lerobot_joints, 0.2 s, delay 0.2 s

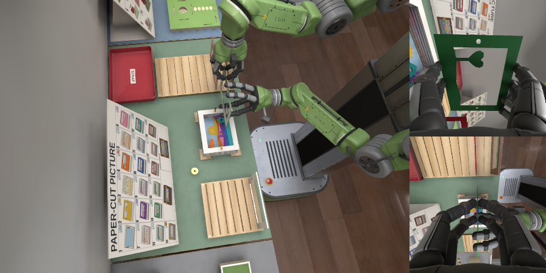R joints -11 -25 83 56 115 154 -54, 458 -123 230, 0 0 -100, -100 0 0, 1, tips 19 -8 146, 18 9 146, -18 8 146, -18 -9 146. L joints -63 -12 6 84 62 74 82, 459 -51 166, 100 -2 2, -2 -2 100, 125, tips 18 70 147, 18 -70 147, -18 -70 148, -18 71 148. Torso joints 808. Base. Camera 621 342 941, -9 -34 -94, -99 13 5
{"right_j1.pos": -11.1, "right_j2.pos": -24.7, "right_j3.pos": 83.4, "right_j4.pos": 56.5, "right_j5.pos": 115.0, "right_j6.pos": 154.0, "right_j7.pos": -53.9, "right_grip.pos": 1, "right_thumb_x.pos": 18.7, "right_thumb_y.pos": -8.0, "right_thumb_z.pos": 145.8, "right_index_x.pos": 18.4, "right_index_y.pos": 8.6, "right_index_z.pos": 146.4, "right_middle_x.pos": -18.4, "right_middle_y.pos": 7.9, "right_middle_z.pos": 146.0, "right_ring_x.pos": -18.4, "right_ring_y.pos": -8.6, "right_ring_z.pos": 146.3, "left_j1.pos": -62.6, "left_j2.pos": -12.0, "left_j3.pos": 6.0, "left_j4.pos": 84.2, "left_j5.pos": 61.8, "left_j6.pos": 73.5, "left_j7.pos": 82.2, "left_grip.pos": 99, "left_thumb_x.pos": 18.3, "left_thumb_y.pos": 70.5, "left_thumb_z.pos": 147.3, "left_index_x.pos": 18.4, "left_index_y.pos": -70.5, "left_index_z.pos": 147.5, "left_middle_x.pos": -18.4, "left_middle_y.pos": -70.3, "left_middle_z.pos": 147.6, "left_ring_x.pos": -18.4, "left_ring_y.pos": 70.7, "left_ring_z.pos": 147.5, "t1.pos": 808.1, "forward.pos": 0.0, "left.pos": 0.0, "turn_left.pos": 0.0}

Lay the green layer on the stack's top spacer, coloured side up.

{"right_j1.pos": -11.1, "right_j2.pos": -24.7, "right_j3.pos": 83.3, "right_j4.pos": 56.5, "right_j5.pos": 115.0, "right_j6.pos": 154.0, "right_j7.pos": -53.9, "right_grip.pos": 23, "right_thumb_x.pos": 18.7, "right_thumb_y.pos": -22.8, "right_thumb_z.pos": 146.3, "right_index_x.pos": 18.4, "right_index_y.pos": 23.0, "right_index_z.pos": 146.9, "right_middle_x.pos": -18.4, "right_middle_y.pos": 22.3, "right_middle_z.pos": 146.5, "right_ring_x.pos": -18.4, "right_ring_y.pos": -24.0, "right_ring_z.pos": 146.8, "left_j1.pos": -62.6, "left_j2.pos": -12.0, "left_j3.pos": 6.1, "left_j4.pos": 84.2, "left_j5.pos": 61.9, "left_j6.pos": 73.6, "left_j7.pos": 82.1, "left_grip.pos": 87, "left_thumb_x.pos": 18.3, "left_thumb_y.pos": 52.0, "left_thumb_z.pos": 151.2, "left_index_x.pos": 18.4, "left_index_y.pos": -41.5, "left_index_z.pos": 153.1, "left_middle_x.pos": -18.4, "left_middle_y.pos": -42.3, "left_middle_z.pos": 152.7, "left_ring_x.pos": -18.4, "left_ring_y.pos": 41.9, "left_ring_z.pos": 153.3, "t1.pos": 808.1, "forward.pos": 0.1, "left.pos": 0.0, "turn_left.pos": 0.0}
